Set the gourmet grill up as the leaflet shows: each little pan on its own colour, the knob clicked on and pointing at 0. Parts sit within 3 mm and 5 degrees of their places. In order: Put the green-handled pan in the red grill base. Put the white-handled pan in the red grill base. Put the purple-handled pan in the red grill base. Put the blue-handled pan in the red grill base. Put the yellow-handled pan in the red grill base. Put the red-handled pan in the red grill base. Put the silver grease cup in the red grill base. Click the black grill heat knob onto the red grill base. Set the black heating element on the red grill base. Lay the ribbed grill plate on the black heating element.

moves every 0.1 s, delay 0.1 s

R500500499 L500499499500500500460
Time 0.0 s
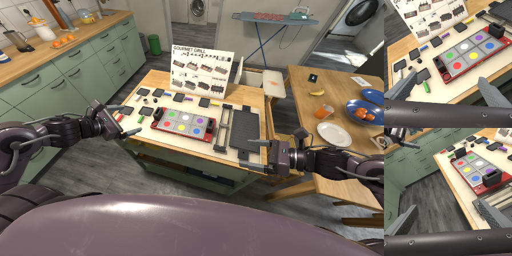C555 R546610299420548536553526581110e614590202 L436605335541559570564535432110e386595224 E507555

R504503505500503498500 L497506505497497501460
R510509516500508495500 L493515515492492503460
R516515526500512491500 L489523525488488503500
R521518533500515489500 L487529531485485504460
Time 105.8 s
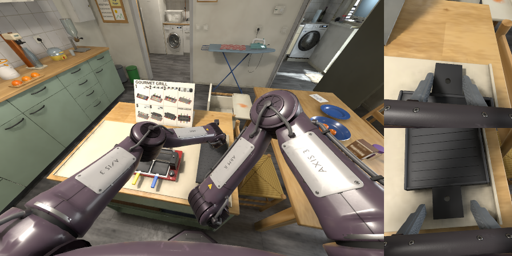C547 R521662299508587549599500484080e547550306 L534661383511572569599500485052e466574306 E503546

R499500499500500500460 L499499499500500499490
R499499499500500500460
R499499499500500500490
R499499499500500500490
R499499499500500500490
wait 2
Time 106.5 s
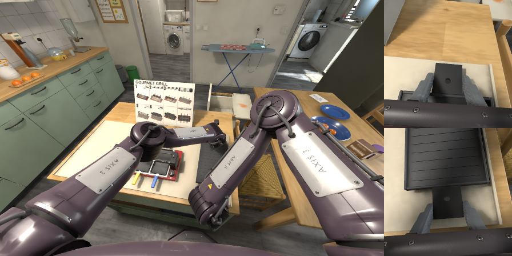C547 R521662299508587549599500484052e547550306 L534661384511572569599500485052e466574306 E503546

R499486498 L499485498
R499472498 L499471498
R499462499e511467496 L499460499
R499458498e506454491 L499456498e493475507
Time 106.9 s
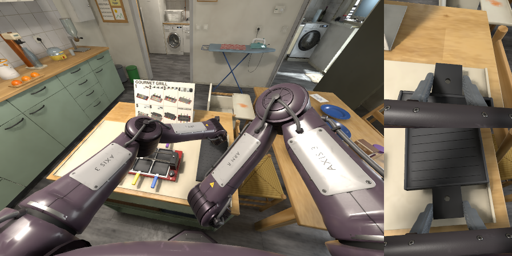C547 R521655298508587549599499484052e548545305 L534653383511572569599500485052e464570307 E503546

R496456498e506453488 L496454498
R494459498e516469491 L491457498500499500500
R494470498500495501500e523485494 L478470499500495500500
R496482498500490500500e522490496 L466483501500490499500
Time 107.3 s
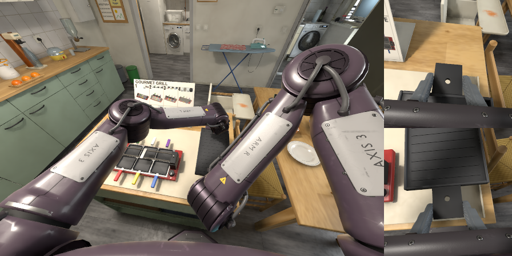C547 R519636298508587549599499486052e551528302 L531634383509572569599500486052e459558310 E503546

R496491499500487500500e519494496 L457492500500487499500
R494496500501485501500e521497497 L450496499500485500500
R492497500501485501500e523499498 L445498496500484500500
R491498501501485501500e524500497 L444499494500484499500
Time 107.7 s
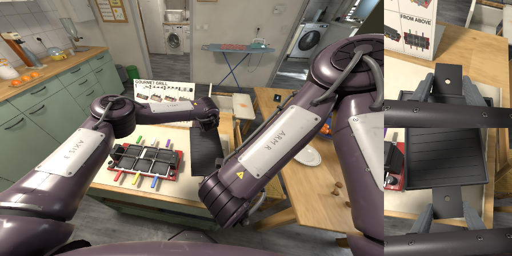C547 R517634298497587549600500508052e560525300 L511632384494572569600500508052e449556311 E503546

R491498503501485501500 L444499493500484499500
R490498505501485501500 L444499492500484499500
R490498506501485501500 L445499491500484499500
R490498508501485501500 L446499489500485499500
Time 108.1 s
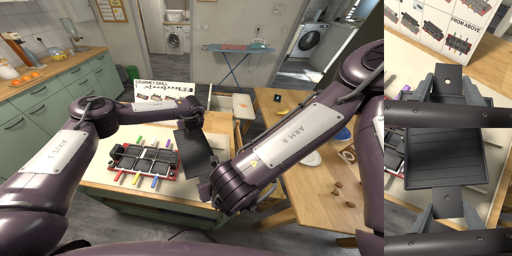C547 R513634300485588546594499533052e571525298 L486632381477572565594500533052e437557311 E503546

R489498509501485501500 L446499488500485500500e479491497
R488498510501485502500 L447500487500485500500e485478497
R488497512502485502500 L448499485501484500500e489475497
R487497513501485501500 L449498484501484500500e488476495
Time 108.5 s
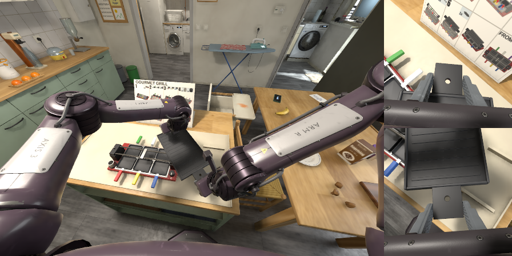C547 R509634305473588540583500556052e583526295 L461632376462572557583500555052e427553310 E503546

R485497515501485501500 L449498483500484500500e490477495
R484497516501485501500 L450499482500484500500e493478495
R483497517501485501500 L452499481500484500500e489485494
R483497518501486501500 L453498480501485500500e488488494
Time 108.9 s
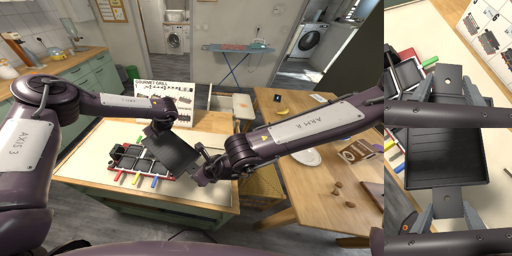C547 R502633312464588532566500575052e588527293 L438632369449573546567500575052e422542308 E503546

R481498519501485501500 L454499479501484500500e487492494
R480498520501485501500e493509507 L455499478500484500500e483498493
R479498520501486502500e490510508 L457499478500485500500e485497493
R478498521501486502500 L459498477500485500500e488494493
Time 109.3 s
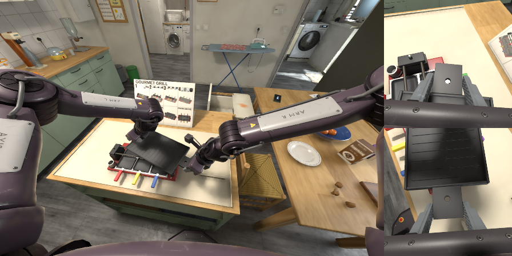C547 R494634321457588522545500589052e586529295 L418632361439573532546500589052e414538304 E503546

R477497522501485501500 L460498476500485501500e487497493
R477497521501486501500 L463498476500485501500e486501493
R482498519501488502500 L472498479500487500500e493499496
R489500515501490502500 L482500482500489500500e501498500
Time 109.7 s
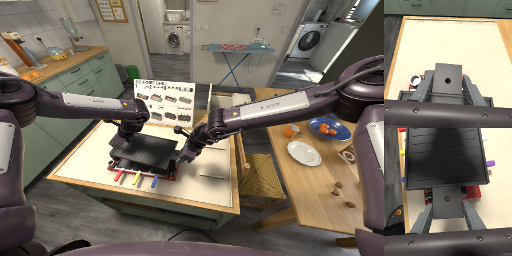C547 R484633331453587511523500597052e577530299 L400632351433573516523500597052e407536300 E503546

R492506509 L490506489500494501500
R493511502 L492510496
R495507499 L495507498
R498500499501502501500
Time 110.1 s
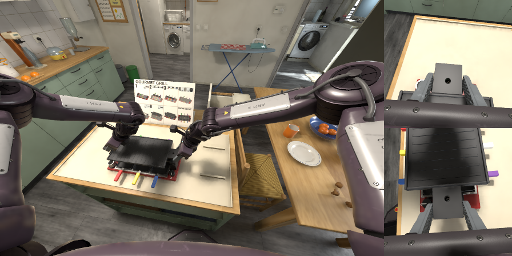C547 R479637334451587507515500599052e571534301 L395636347432572511515500599052e406537299 E503546

hold
hold
R503500500 L504499499
R504504501 L505501501
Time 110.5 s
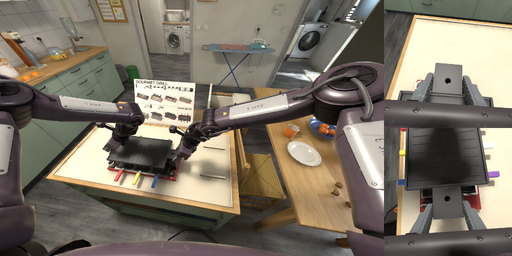C547 R479637334451587507515500599052e571534302 L395636348432573511515499599052e406537299 E503546

R503506501 L504504500
R502507500 L502506499
R501508499 L501507498
R500507498 L501507498
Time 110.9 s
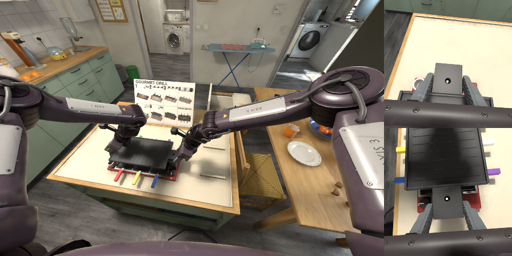C547 R480641334451587507515500599052e571536302 L395639348432572511515500599052e407539300 E503546

R501505499 L502504498
R501502499 L502501498
hold
hold
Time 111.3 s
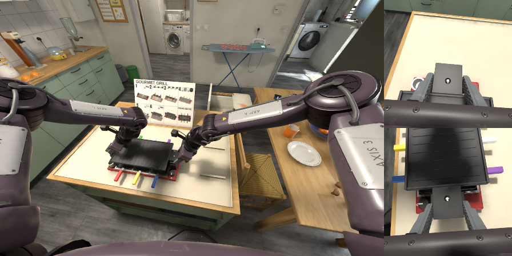C547 R480644334450586508515500599052e571538303 L395642348431572511516500599052e408540301 E503546

hold
R501499500500501500518 L502499498500500500518
hold
hold
R501499498500501500500
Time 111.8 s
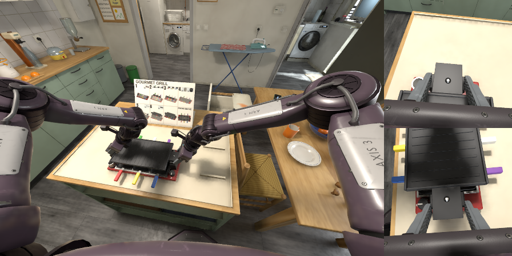C547 R480643335450586508516500599066e571539303 L395642348431572511516500599065e408541301 E503546

L501498499
R502500498
hold
hold
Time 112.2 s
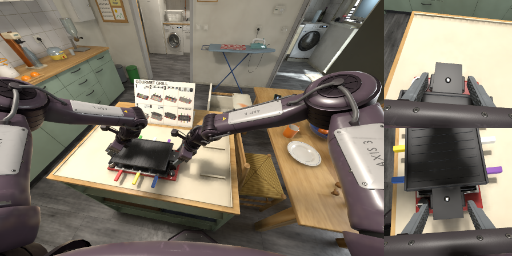C547 R480643335450586508516500599070e571539303 L395641348431572511516500599070e408541301 E503546

hold
hold
hold
L502498498
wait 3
R506487497 L508488497
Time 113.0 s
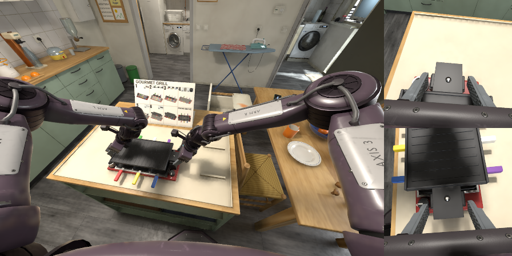C547 R480643335450586508516500599070e571539303 L396641348431572511516500599070e408540301 E503546

R512474495 L516477495500501501500
R516466490 L519469490500506501500e504477496
R519463485 L518465485500512500500e499468489
R519461479 L516462479500519500500e488465479
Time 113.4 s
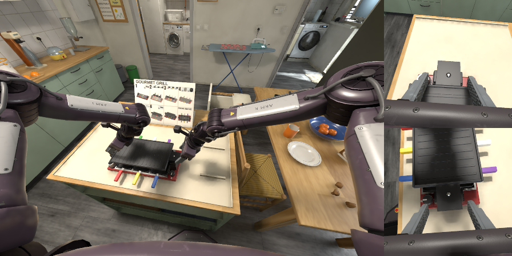C547 R484634332450586508516500599070e577532299 L401633346432572514520500598070e409534300 E503546

R518463474 L514463475499524500500e484463471
R514470477 L511470477499522500500e484471471
R510478484 L508478483500516500500
R506489493 L504489493500508500500
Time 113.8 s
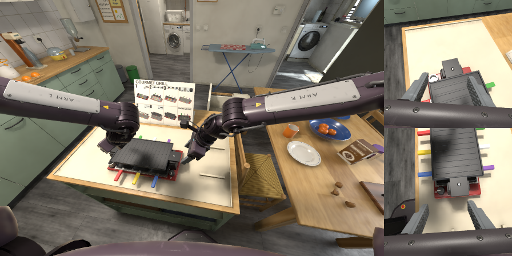C546 R491619324450586509517500599070e588522291 L407618338440572535550500587070e401519289 E503546

L502497499
R501500501
hold
hold
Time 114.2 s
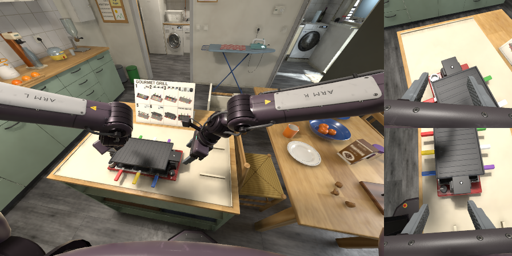C547 R493616322450586508516500599070e590521289 L408615336443572539556500583070e399517285 E503546

hold
hold
hold
hold
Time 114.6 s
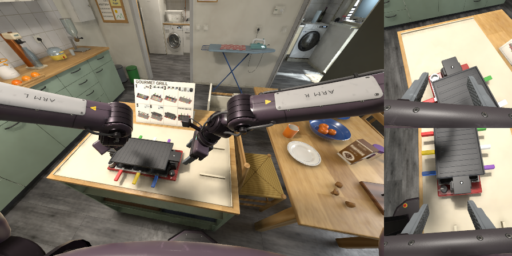C547 R493616322450586508516500599070e590521289 L408615336442572539556500583070e399517285 E503546

R501500499
hold
hold
hold
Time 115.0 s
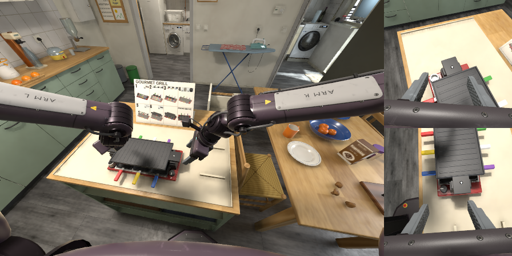C547 R493616322450586508516500599070e590521289 L408615336442572539556500583070e399517285 E503546

hold
hold
hold
hold
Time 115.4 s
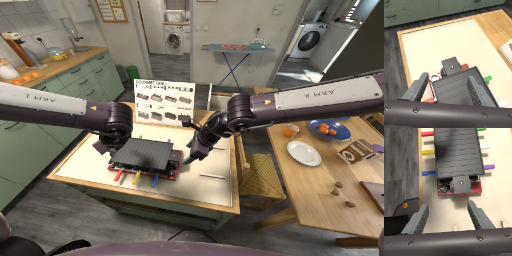C547 R493616322450586508516500599070e590521289 L408615336442572539556500583070e399517285 E503546

done
